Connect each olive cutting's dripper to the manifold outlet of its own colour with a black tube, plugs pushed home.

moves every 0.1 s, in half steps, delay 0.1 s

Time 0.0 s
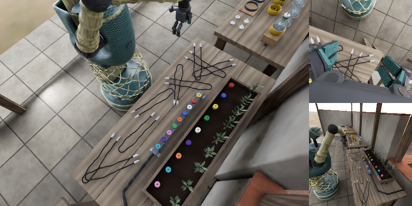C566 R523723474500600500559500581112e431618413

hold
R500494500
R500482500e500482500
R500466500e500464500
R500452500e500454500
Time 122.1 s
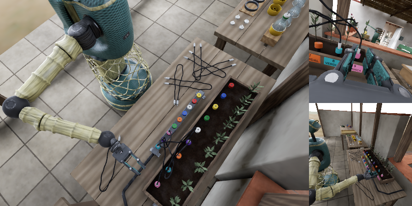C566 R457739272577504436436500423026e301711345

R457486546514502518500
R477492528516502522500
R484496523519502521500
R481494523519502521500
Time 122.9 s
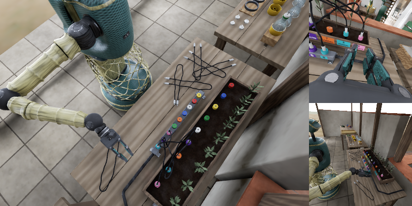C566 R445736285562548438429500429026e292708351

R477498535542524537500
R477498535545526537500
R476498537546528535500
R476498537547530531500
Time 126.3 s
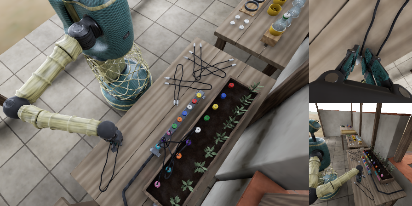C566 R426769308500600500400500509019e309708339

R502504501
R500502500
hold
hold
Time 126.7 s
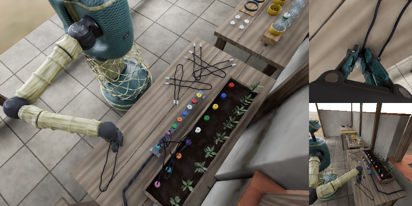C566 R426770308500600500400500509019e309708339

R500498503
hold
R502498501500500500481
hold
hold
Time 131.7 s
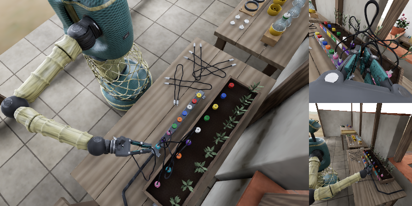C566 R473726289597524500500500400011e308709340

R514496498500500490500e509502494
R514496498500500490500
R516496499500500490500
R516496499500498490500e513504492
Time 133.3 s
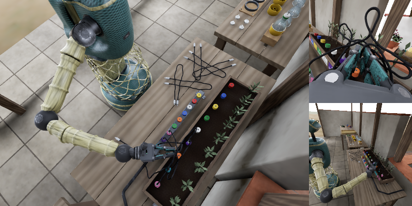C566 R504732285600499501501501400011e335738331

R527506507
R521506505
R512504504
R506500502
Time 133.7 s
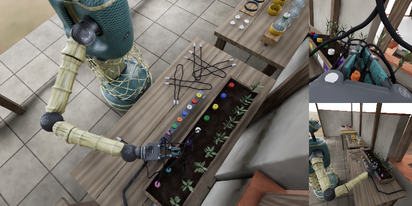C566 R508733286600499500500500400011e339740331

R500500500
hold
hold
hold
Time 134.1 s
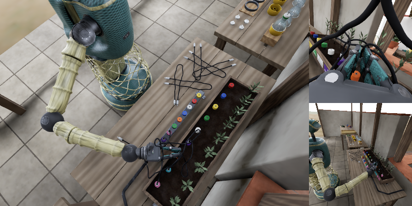C566 R508733286600499500500500400011e339740331

hold
hold
hold
hold
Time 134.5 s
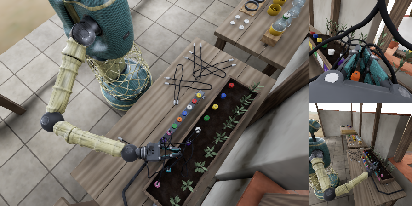C566 R508733286600499500500500400011e339740331

hold
hold
hold
hold
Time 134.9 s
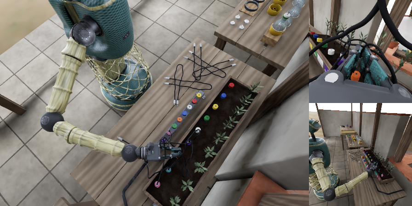C566 R508733286600499500500500400011e339740331

hold
hold
R503502500
R503508495
R502516494
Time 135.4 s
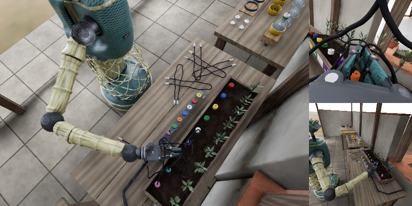C566 R508734285600499501501500400011e339741331

R501520496
R502520497
R503518500
R502516501
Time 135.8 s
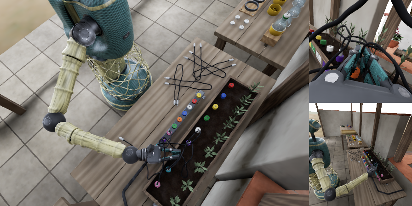C566 R508739284600499501501500400011e340744331

R500514503
R502516501501500506500
R503524502501500508500
R503534502501500508500
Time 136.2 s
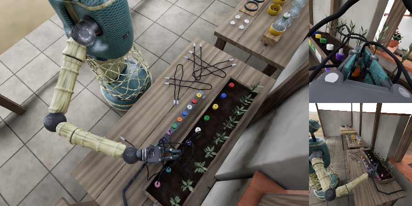C566 R508739284600500500500500400011e340744331

R503542502501498508500
R503548502502498511500
R504550501502500514500
R504548501
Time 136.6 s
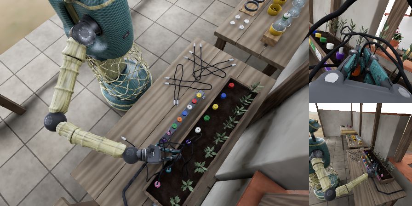C566 R508741284600501500500500400012e340744331

R503540502
R502534501501498506500
R502526501502498501500
R502518501502498501500
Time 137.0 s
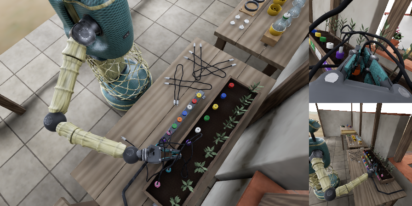C566 R508741284600499500500500400011e340746332

R502510501502498501500
R502508501
hold
hold
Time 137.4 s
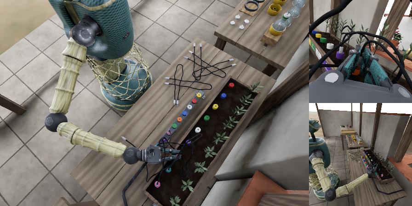C566 R508741284600499501501500400011e340746332

R500502503
R501494506
R501482506
R500470507
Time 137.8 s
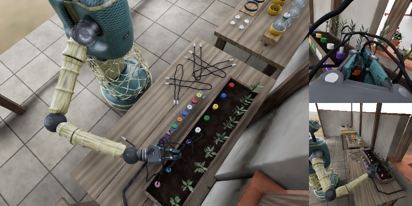C566 R508740284600500501501500400011e340744332

R500474507
R501482506
hold
R502496501
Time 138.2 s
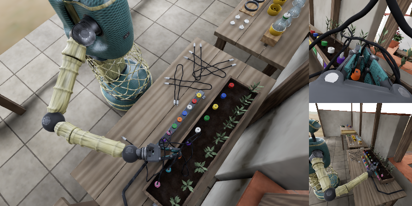C566 R508736285600500501501500400011e339741331

hold
hold
hold
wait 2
R500502500
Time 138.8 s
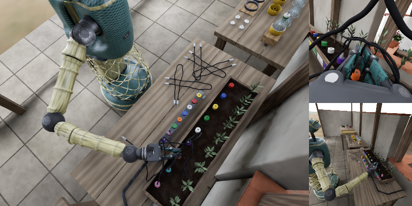C566 R508735285600500501501500400011e339742331

R498508499
R498514496
R498516496
R500516497
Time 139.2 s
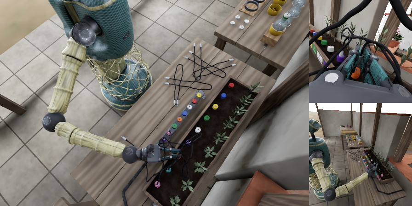C566 R508738284600500501501500400011e339743331

R500514500
R500512503
R500512503
R502514501
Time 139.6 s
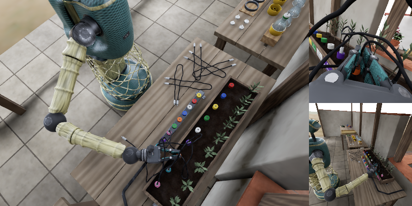C566 R508741284600500501501500400011e340745332

R502514501500500503500
R502516501
R502516501
hold
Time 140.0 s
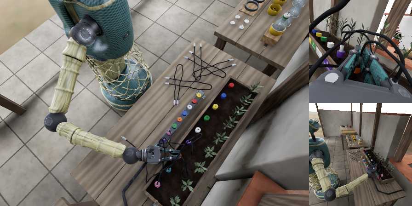C566 R508742284600500501501500400011e340746332

hold
R503522502500500507500e498486496
R503530502500500510500e497478493
R503536502500500510500e499480494
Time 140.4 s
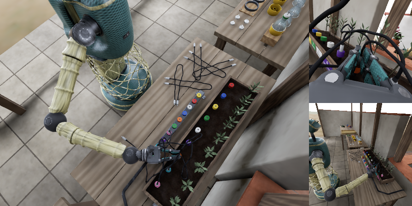C566 R508742284600501500500500400011e340745332

R503540502500500510500
hold
hold
R502532501503498507500
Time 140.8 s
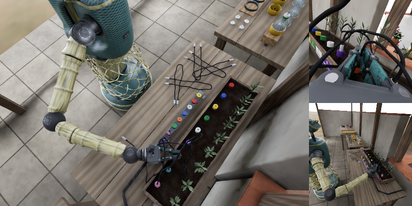C566 R508742284600501500500499400011e340744332

R502524501503498502500
R502516501502498501500
R500508503500500500500
R500506503500500500500
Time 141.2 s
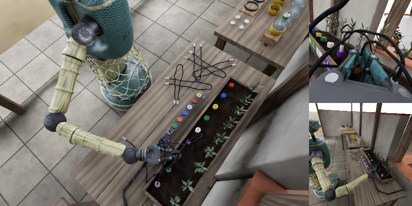C566 R507742284600499500500501400011e340746332

hold
hold
R502506501499498502511
hold
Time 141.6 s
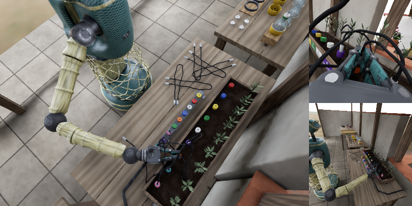C566 R507742284600499500500500400013e340746332

hold
hold
hold
R502500504
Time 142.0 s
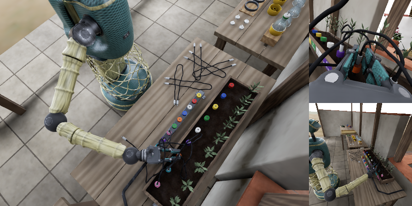C566 R507742284600499501501500400021e340746332

R504490505
R507474505
R507462505
R505468503
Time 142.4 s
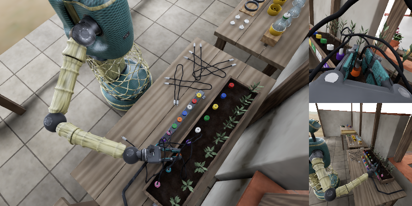C566 R509738285600499501501500400022e340743331

R503478502
R500484503
hold
R500490503
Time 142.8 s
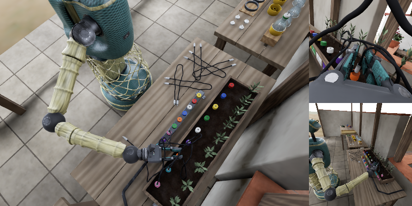C566 R509735285600500501501500400022e340741331

hold
hold
R499496502500500500478
hold
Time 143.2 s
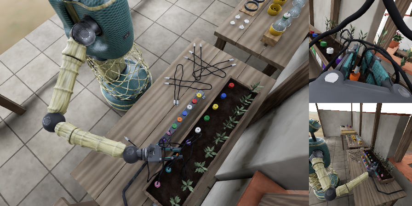C566 R509735285600500501501501400016e340741331

R500496503
hold
hold
hold
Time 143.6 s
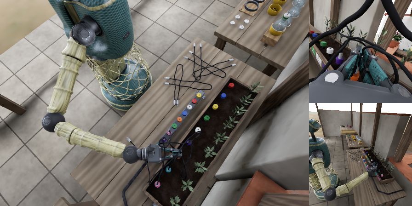C566 R509735284600500501501501400006e340741331

hold
hold
hold
hold
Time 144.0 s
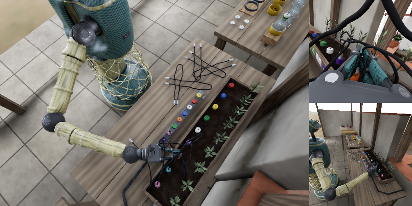C566 R509735285600500501501500400006e340741331

hold
R503502502
R506508502500500500500
R508516503
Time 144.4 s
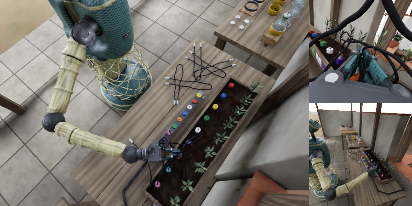C566 R509735284600500501501500400006e341741331

R506524502500500503500
R505532503501500506500
R503536502501500508500
R503538502
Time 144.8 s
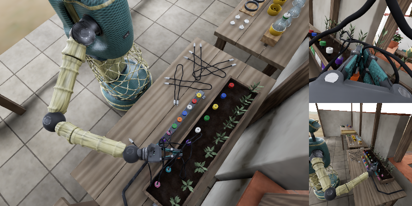C566 R509735285600500500500499400006e341741331

R504540501
hold
hold
R505530503504498505500
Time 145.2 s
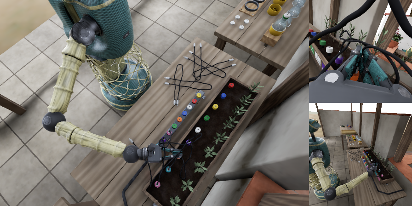C566 R509736285600500500500499400006e341741331

R503522502503498502500
R503514502503498500500
R505508503503500500500
R505506503
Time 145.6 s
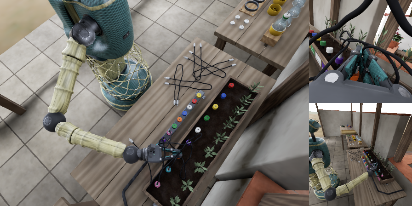C566 R509736284600499500500500400006e341742331

hold
hold
R507506505
R510506507
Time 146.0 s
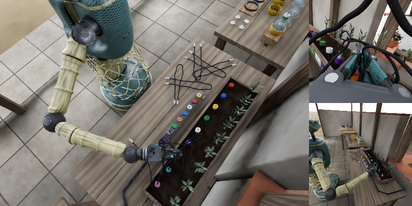C566 R509736284600500500500500400006e341742331

R513506507
R513506507501498498500
R510506507
hold
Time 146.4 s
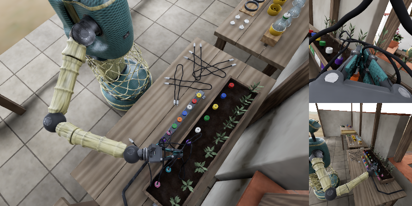C566 R510736284600500500500500400006e341742331

hold
R509506509
R510506510
R512506511
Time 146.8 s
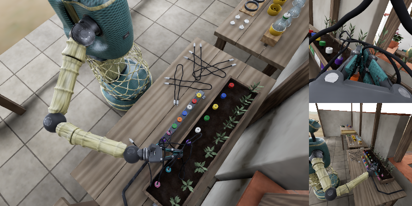C566 R510736284600500500500499400006e342742330

hold
R512506511
hold
hold
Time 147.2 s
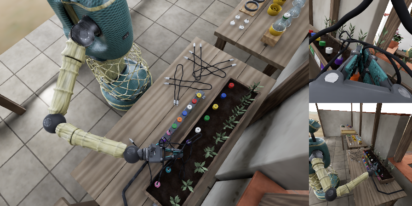C566 R510736284600499500500500400006e342741330

R513506512
R515506513
R517506514
R518506516
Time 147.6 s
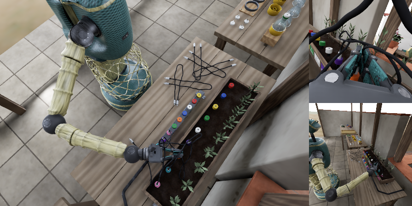C566 R510736285600500500500499400006e342741330

hold
hold
R516510516
R516514516502498501500
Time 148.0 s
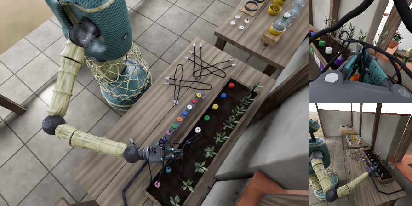C566 R510736285600499500500499400006e342740330

R517518514503498502500
R517522514504498505500
R517528514504498505500
R517536514504498505500
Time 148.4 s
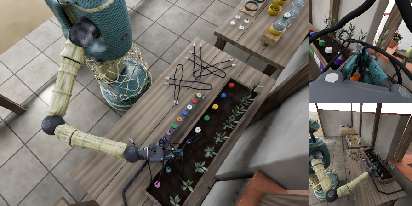C566 R511736285600501499499498400006e343739329

R517538514504498508500
R517540514
hold
hold
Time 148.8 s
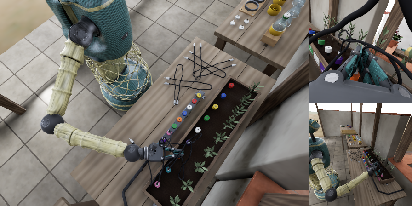C566 R511736285600502498498498400006e342738329

R515532513506496502500
R515524513506496499500
R515516513507496497500
R515508513505496496500
